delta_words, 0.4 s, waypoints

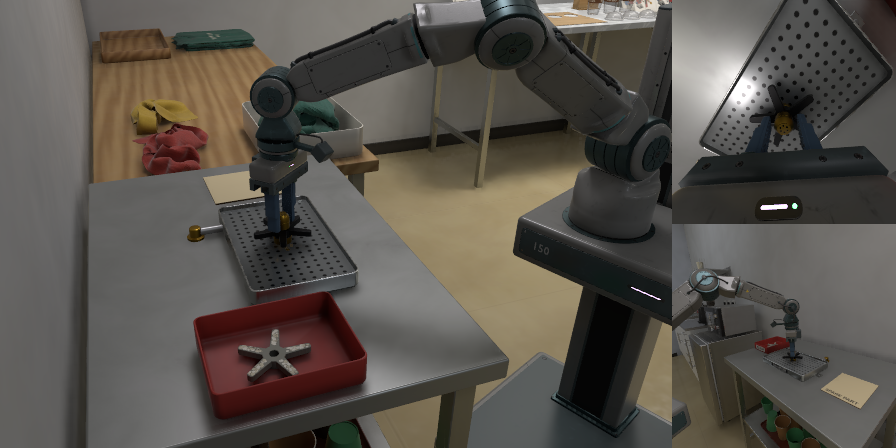R -93 496 927, -1 100 0, -46 0 -89, 37. Camera 561, 0 48 88, 100 0 0

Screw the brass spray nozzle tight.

R up 1 ccw 54
